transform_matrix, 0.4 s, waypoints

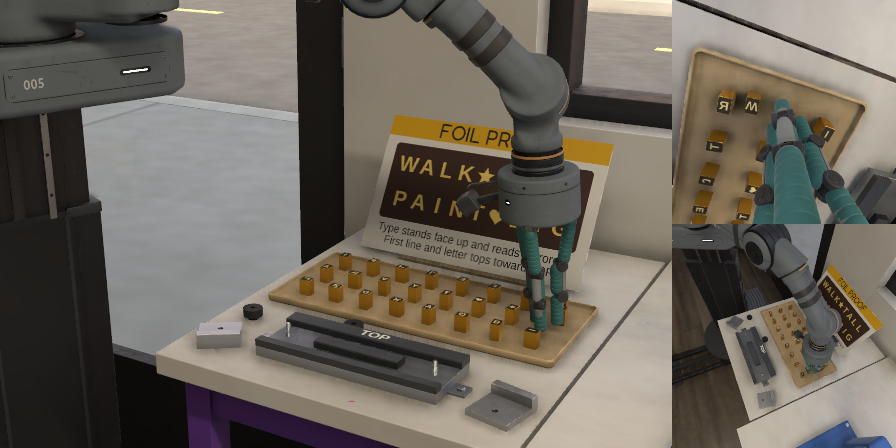R 510 490 28, 7 7 -100, 99 -8 6, 16. Camera 1333 -431 587, -77 55 -34, 58 81 -1
matrix: 0.079 0.995 0.066 0.510 0.994 -0.084 0.073 0.490 0.078 0.060 -0.995 0.028; gripper: 0.016

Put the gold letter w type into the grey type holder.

matrix: 0.080 0.994 0.077 0.509 0.992 -0.087 0.089 0.493 0.095 0.069 -0.993 0.059; gripper: 0.031
